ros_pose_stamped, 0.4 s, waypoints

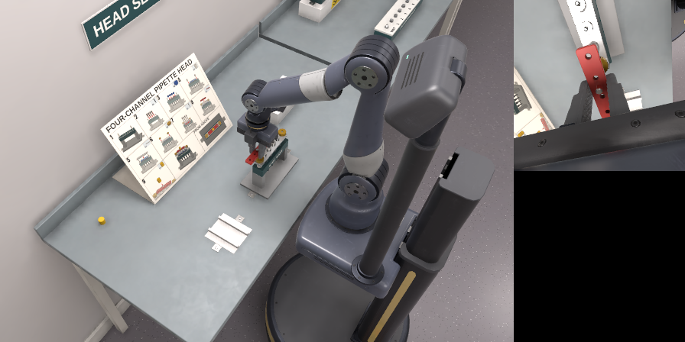R 377 39 185, 0 1 -100, -100 0 0, 21. Base. Camera -111 793 1262, 33 -51 -79, -84 -55 1
pose: {position: {x: 0.3768, y: 0.0394, z: 0.1849}, orientation: {x: -0.706, y: 0.708, z: 0.000, w: 0.003}}
gripper: {position: 0.0212}
base: {forward: 0.0000, left: 0.0000, turn_left: 0.000}

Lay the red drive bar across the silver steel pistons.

pose: {position: {x: 0.3747, y: -0.0333, z: 0.1825}, orientation: {x: -0.703, y: 0.711, z: -0.003, w: -0.002}}
gripper: {position: 0.0003}
